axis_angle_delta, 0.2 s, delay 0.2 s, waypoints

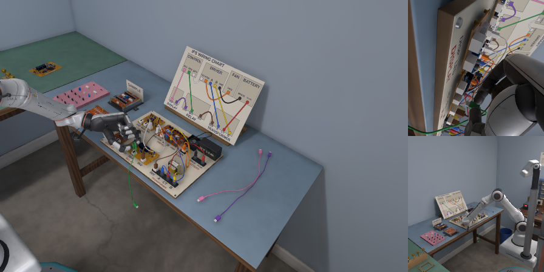R 659 7 884, 0 -96 -29, 100 0 -1, 0, tips 25 53 154, 26 82 156, 9 64 89, -14 61 79, -31 60 72. Base. Camera 136 -671 1719, 62 42 -66, 63 -77 11

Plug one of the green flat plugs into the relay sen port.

position: 0.0 0.0 -0.7; rotation: 0.50 -0.06 0.87 0.1; thumb: 0.1 0.5 -0.2; index: 0.1 -0.5 -0.3; middle: 0.0 0.0 0.0; ring: 0.0 0.0 0.0; little: 0.1 -0.1 0.1
base: 0.0 0.0 0.0
